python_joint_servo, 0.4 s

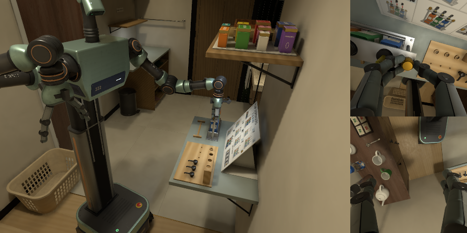R joints 27 99 126 -67 106 127, 331 -395 490, 0 0 -100, 0 100 0, 126, tips 0 -75 146, 12 74 147, -12 74 147. L joints 29 29 76 26 -106 109, 541 447 166, 0 0 -100, 45 -89 0, 14, tips 0 16 145, 12 -15 146, -12 -15 146. Torso joints 837. Base. Camera 916 -744 882, -42 75 -51, 87 50 3
right.servo_j([0.466, 1.734, 2.199, -1.162, 1.853, 2.219])
right.gripper.move(0.126)
right.move_thumb(0.000, -0.075, 0.146)
right.move_index(0.012, 0.074, 0.147)
right.move_middle(-0.012, 0.074, 0.147)
left.servo_j([0.510, 0.511, 1.323, 0.460, -1.857, 1.909])
left.gripper.move(0.014)
left.move_thumb(0.000, 0.016, 0.145)
left.move_index(0.012, -0.015, 0.146)
left.move_middle(-0.012, -0.015, 0.146)
torso.move(0.837)
base.move(0.000, 0.000, 0.000)

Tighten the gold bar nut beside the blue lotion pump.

right.servo_j([0.456, 1.752, 2.198, -1.155, 1.835, 2.212])
left.servo_j([0.501, 0.514, 1.329, 0.465, -1.853, 1.011])
left.gripper.move(0.000)
left.move_thumb(0.000, 0.003, 0.139)
left.move_index(0.012, -0.004, 0.142)
left.move_middle(-0.012, -0.005, 0.143)
